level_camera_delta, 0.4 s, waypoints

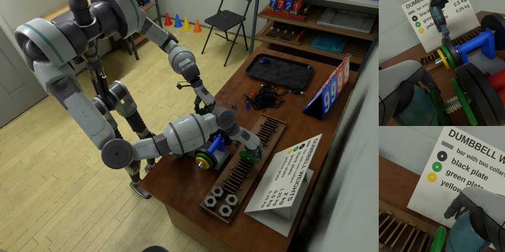R 197 981 673, 8 99 11, 81 0 -58, 73, tips 21 -6 153, 21 121 155, 8 54 93. L 0 999 944, -8 99 -11, -82 0 58, 56, tips 21 -6 153, 21 -110 155, 9 -55 79. Base. Camera 1090, -7 75 65, 100 9 0

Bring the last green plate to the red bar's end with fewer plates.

R500532500500500500499i500500500m500500500 L486498479500500500485t502458494i505541495m500500500 B500500500
